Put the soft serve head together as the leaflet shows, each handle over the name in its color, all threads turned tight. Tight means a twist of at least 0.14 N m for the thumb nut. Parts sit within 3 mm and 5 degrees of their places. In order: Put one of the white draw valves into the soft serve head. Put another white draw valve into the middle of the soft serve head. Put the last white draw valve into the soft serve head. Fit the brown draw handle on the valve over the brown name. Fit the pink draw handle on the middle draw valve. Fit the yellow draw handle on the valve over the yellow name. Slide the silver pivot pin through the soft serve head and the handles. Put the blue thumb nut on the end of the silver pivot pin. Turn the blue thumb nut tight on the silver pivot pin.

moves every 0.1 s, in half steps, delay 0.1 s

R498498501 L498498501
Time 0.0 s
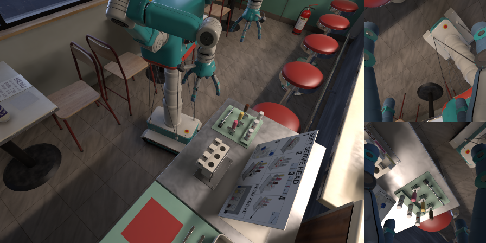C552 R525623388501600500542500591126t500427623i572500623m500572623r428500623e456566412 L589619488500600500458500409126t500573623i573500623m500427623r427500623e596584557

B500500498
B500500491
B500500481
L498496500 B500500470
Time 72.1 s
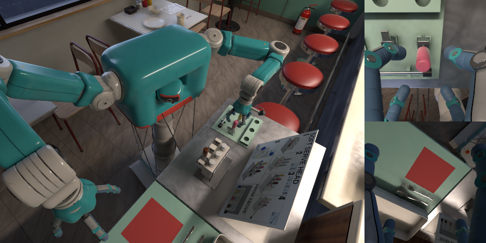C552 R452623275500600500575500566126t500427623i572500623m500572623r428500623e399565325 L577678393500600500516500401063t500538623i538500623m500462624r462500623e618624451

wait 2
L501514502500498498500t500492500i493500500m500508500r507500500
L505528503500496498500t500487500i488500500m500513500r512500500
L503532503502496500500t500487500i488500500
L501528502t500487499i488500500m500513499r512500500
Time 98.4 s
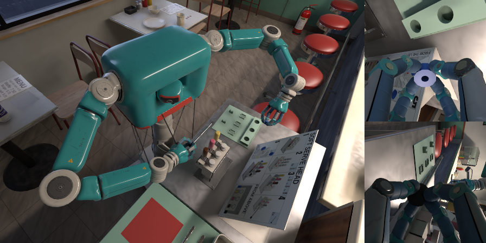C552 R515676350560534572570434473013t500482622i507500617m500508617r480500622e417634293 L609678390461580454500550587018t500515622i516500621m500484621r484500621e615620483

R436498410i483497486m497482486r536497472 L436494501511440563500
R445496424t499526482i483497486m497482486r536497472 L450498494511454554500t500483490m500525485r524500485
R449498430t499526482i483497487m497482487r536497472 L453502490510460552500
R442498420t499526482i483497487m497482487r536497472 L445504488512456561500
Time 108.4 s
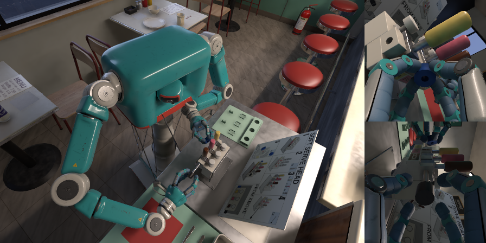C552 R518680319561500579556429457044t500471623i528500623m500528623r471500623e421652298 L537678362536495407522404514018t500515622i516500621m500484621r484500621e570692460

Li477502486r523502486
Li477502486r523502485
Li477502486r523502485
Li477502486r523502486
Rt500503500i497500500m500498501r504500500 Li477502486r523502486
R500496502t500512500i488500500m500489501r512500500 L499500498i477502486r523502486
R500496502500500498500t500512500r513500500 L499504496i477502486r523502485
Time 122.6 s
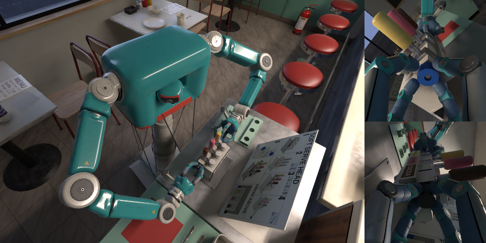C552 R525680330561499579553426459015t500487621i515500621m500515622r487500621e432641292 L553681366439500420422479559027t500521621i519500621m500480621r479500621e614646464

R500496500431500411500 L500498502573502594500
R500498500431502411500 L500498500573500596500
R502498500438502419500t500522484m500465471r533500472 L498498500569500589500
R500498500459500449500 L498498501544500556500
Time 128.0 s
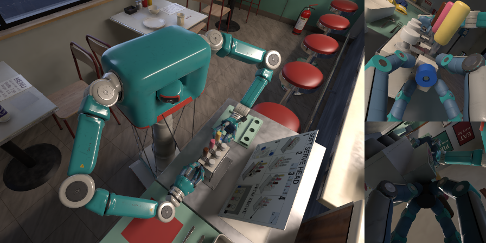C552 R526680330561499579479404516015t500487621i515500621m500515622r487500621e428650296 L553681366440500420479403516035t500525623i524500623m500476623r476500624e616639457

R500498500503500505500t500519488i471500479m500469476r530500477 L498496501495500495500t500494500i494500500m500506500r506500500
R500498502511500515500t500521485i468500475m500466472r532500473 L500496500487500485500t500498499i498500499r504500499
R500498500524500529500t500522484i467500473m500465470r533500471e510484492 L500498500475500467500t500494496i490500495m500511495r510500496
R500498500542500554500t500522485m500465471 L498498500453500439500t500489494i484500491m500517491r515500492
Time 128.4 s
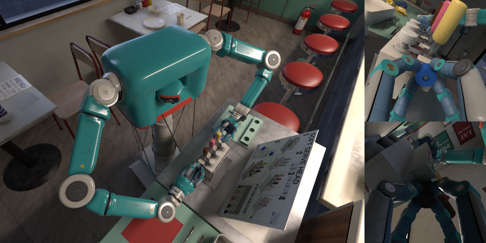C552 R526680330561499579487401509015t500487621i515500621m500515622r487500621e429648295 L553681366440500420471407522022t500517624i517500624m500481624r481500624e616640458

R500498500556500574500t500517489i472500481m500470478r528500479 L498498500436500418500t500487494i483500491m500519490r517500491
R498498500564500584500 L500496500428498408500t500485493i480500489m500522488r520500489
R498498500567500587500t500519487i469500477m500467474r531500475 L500496500427498404500t500484491i478500487m500524486r523500487
R500498498567500587500t500522485i466500474m500465471r533500472 L500498500427498404500t500483490i478500486m500525485r523500486
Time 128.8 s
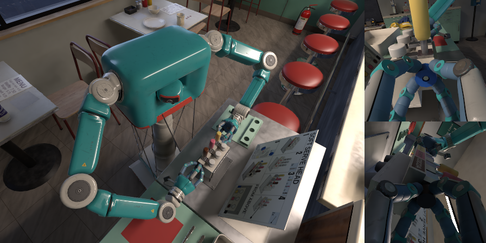C552 R526680330561499579539413469015t500487621i515500622m500515622r487500621e432642292 L553681366440499420428457555019t500515623i515500622m500483623r482500622e614646464

R500496498565500586500 L502498500427498404500i477500486r524500486
R500496498565500586500t500520487i469500477m500468474r531500475 L502498500427498404500t500482490i476500485m500526484r525500485
R501498496567500587500t500522485i467500474m500465471r533500472 L502498499425498403500
R501498496567500587500 L504498499427500404500
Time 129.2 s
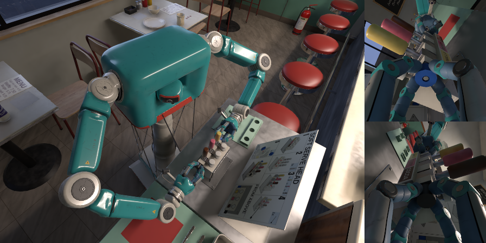C552 R525680331561499579577476441015t500487621i515500621m500515622r487500621e436635291 L552681366440500420428544554018t500515623i515500622m500483623r483500622e611653469

R501498496565500586500 L504498499427498404500
R501498496565500586500 L503498497425498403500t500483490i478500486m500525484r524500485
R501498494562500581500 L505496497431498411500
R501498494539500551500 L505496497456498444500i478500487m500524486r523500487
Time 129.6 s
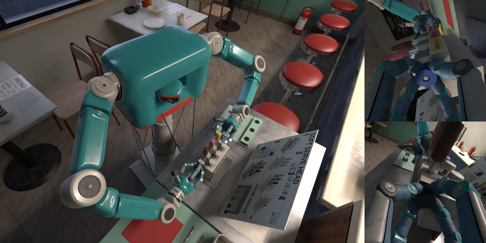C552 R525680331561499579568552449015t500487621i515500621m500515622r487500621e441630290 L552681366439500421482597514018t500515623i515500622m500483623r483500622e607659473

R501500494514502520500
L505494497497500497500
hold
R501500494500500500500
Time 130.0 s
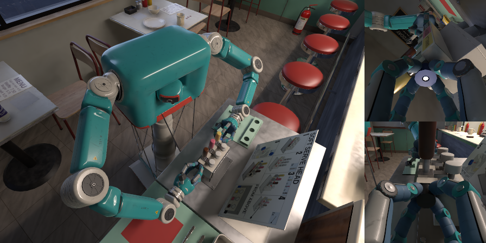C552 R525680331561499579558568456015t500487621i515500621m500515622r487500621e442629290 L552682366439500421499600501018t500515623i515500622m500483623r483500622e607660473

hold
Lt500484491i478500487r522500487
Lt500488494i483500491m500519490r517500491
Lt500496498i494500497m500507497r506500497
R501500494497500495500 L505494497503500505500t500501500i501500500m500499500r499500500
R501500494487500485500e502502500 L503496497512500517500t500502500i502500500m500498500r498500500
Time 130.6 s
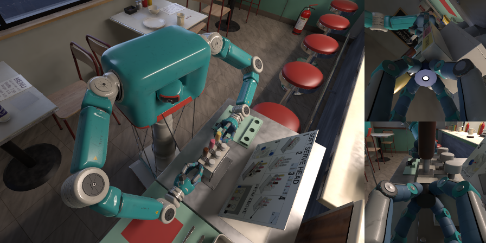C552 R525680331561499579559568456015t500487621i515500621m500515622r487500621e442629290 L552681366439500421499600501020t500516623i516500623m500483623r482500623e607659473

R501498494475502469500 L502496499526500535500t500503500i502500500m500497500r497500500
R501498496460502447500 L500496498545500561500t500503500i503500500m500495500r495500500
R501498496445500429500 L498496500559500578500t500507499i507500499m500494500r494500500
R501498496439500421500 L498498500565502586500t500507499i507500499
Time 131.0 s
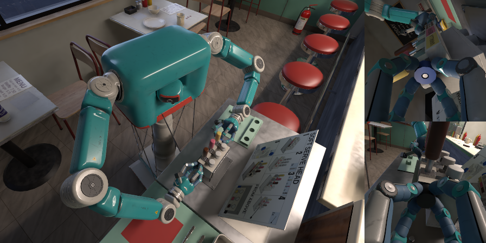C552 R525680331561499579574538444015t500487621i515500621m500515622r487500621e439632290 L553681366440500420467591524027t500520623i520500623m500480623r479500623e609656472

R501498496437502421500 L498498501567502587500t500506500i505500500
R501498496438502419500 L500498500567502587500t500502500m500498500
R501498496438500419500 L500498500565502586500
R501498496438500419500 L500500500565500586500t500499500
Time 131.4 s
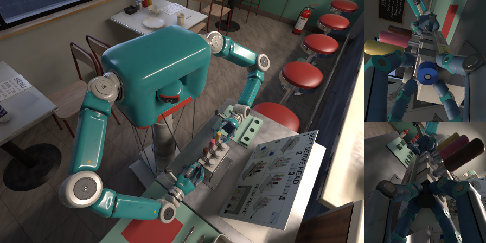C552 R526680331561499579575468442015t500487621i515500621m500515622r487500621e435638291 L553681366439500421425533557037t500527623i526500623m500476623r475500623e612650467

R500498498438500419500 L500498502567500587500i499500500
R500498498438502419500e484524508 L498498501567502587500
R500498498441502424500 L500498500560502581500
R500498498463500452500 L500498500537500550500
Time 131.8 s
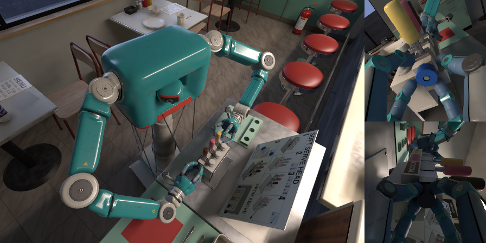C552 R526680330561499579538413469015t500487621i515500621m500515622r487500621e431643293 L553681366439500421429455554037t500526623i525500623m500475623r475500623e615643462

R500498498484500480500 L500498500514500518500
hold
L500498500500500500500
Lt500497500i496500500m500504500r503500500
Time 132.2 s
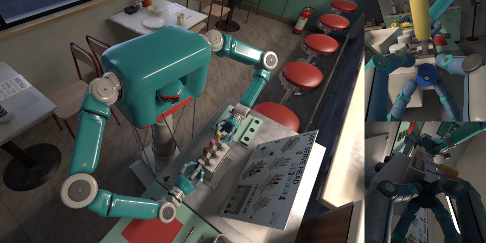C552 R526680330561499579525405480015t500487621i515500621m500515622r487500621e431644293 L553681366439500420437439548037t500526623i525500623m500475623r475500623e615642461

Lt500489500i490500500m500510500r510500500
R499498498500500500500 L498498501499500498500t500494498i489500496m500510496r510500497
R499498498500500502500 Lt500499500i497500500m500502500r501500500
R498498500503500505500 L500496500497500495500t500497500i497500500m500503500r501500500
R499498498511500513500 L500496500487500485500t500489496i486500493m500515493r516500493
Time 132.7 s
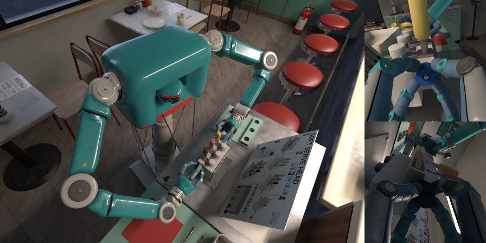C552 R526680330561499579526406479015t500487621i515500621m500515622r487500621e431643293 L553681366439500420436440549024t500520622i517500622m500482622r480500622e615643461

R499498498522500528500 L500498500475500467500t500479489i472500482m500529482r529500482
R499498498537500550500 L500498500456498444500t500478485i470500477m500532476r533500476
R499498498551500568500 L500498502441498424500t500483490i476500484m500526483r527500483
R499498498557500576500 L500498502434498416500t500481488i473500481m500529480r530500480
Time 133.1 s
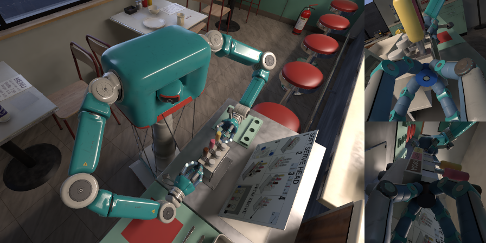C552 R526680331561499580550423461015t500487621i515500621m500515622r487500621e433640292 L553681366440499420423476559018t500516621i514500621m500484622r483500622e614647465

R499496498559502578500 L502498500435500414500t500478486i470500478m500532476r533500477
R499496496561502579500 L502498500435500412500t500476484i468500474m500535472r535500473
R499498496561500579500 L502498500433498411500t500476483
R501500496561500579500 L502498499431498411500
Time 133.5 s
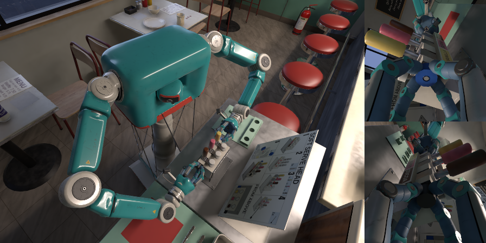C552 R526680331561499579578484440015t500487621i515500621m500515622r487500621e437635291 L552681366439500421432552552017t500515621i514500621m500485622r483500622e611653469

R501498496561500579500 L504496499431498411500
R501494496563500579500i463500471m501467473r529500476 L504496499431498411500
R501488494560502575500t500521486i459500468m502470475r523500480 L505494497436498416500
R504482493538502546500t500521484r522500481 L505494497460498447500
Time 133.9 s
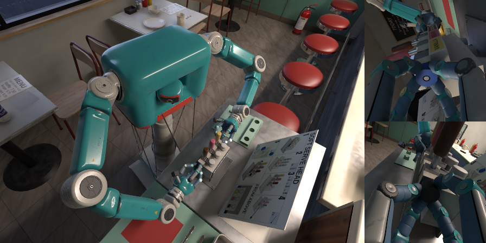C552 R525682331561500579567553449005t500489620i525500625m500508619r497500616e441631290 L552682366439500421482598513017t500516621i514500621m500485622r483500622e607659473

R507480489516500518500 L505494497483498477500
hold
hold
R511482488500502498500 L505496497498500500500t500481488i474500482m500528480r528500481
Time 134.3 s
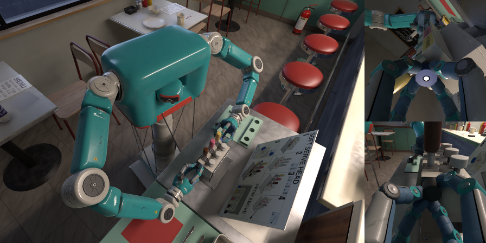C552 R524682332560500580559568456003t500491619i526500625m500508619r497500616e442630290 L552681366440500420498600502017t500515621i514500621m500485622r483500622e607659473

R511482488499502496500 L505496497501500502500t500493497i490500495m500511495r511500495
R511482488489502485500 L505496497511500515500t500501500i501500500m500499500r499500500
R511482488477502469500e496498499 L505496497525500533500t500502500i502500500m500498500r498500500
R511482488460500445500e492504500 L505496497545500559500t500503500i503500500m500497500r497500500
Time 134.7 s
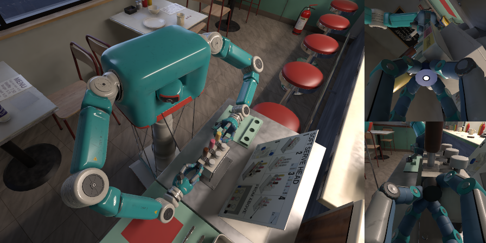C552 R524682332561500579563561452003t500492619i526500625m500508618r497500616e441631290 L552681366440500420490599507021t500517622i516500622m500483622r482500622e607658473

R509482490446500425500e487514501 L502496499560502581500t500503500i503500500m500496500r496500500
R506480491439500415500e477518502 L500496500568502591500t500505500i505500500m500493500r495500501
R503478495440498419500 L500496502565500586500t500506500i506500500m500494501r496500501
R501478496460498447500 L498496501542500556500t500506501i506500501r497500501
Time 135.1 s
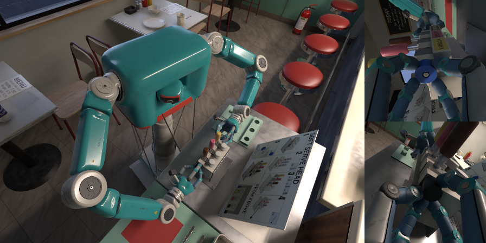C552 R526683330562500579579502438003t500492619i526500625m500507618r497500616e438635291 L553681366440500420441567545031t500523622i521500622m500478622r478500622e611653469

Li503500501
R494480501 Lt500500501
R494480501499498494500 Lr499500500
Lt500498500m500499500
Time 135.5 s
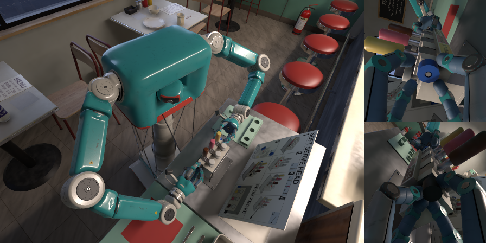C552 R526683330562501579578484439003t500492619i526500625m500507618r497500616e437636291 L553681366440500420431550552038t500527623i526500623m500476623r476500623e611652469

hold
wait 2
L495496503
L493496504
hold
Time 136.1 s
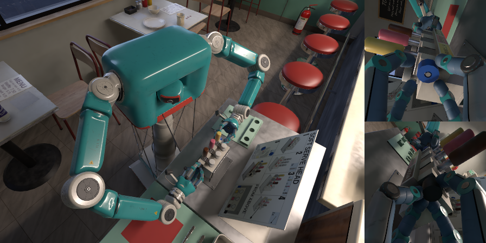C552 R526683330561500579578483439003t500492619i526500625m500507618r497500616e437636291 L553681366440500420431550552037t500525623i525500623m500475623r475500623e611652469

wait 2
Lt500492500i492500500m500508500r508500500
R494480501501498496500 Lt500497499i495500499m500505499r505500499
R494480501502498499500 L498496501499500498500t500487495i481500492m500518492r518500492
R494480501504498501500 L498496501495500495500t500479487i470500481m500530481r529500481
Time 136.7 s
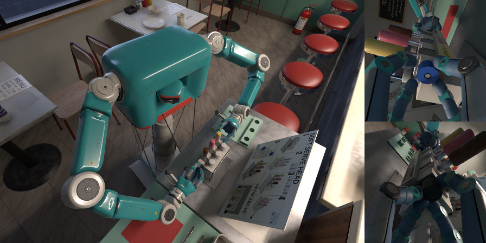C552 R526683330561500579578484439003t500492619i526500625m500507618r497500616e437636291 L553681366440500420431550552028t500521623i521500623m500480623r480500623e611652469

R494480501510500511500 L498496501488500483500t500473482i465500473m500534474r534500474
R494480501523500524500 L497496503475500467500i469500476m500528479
R496480501540498547500 L497496503455500441500t500475484i470500478m500527481r532500476
R496478499555498567500 L500496502439498421500
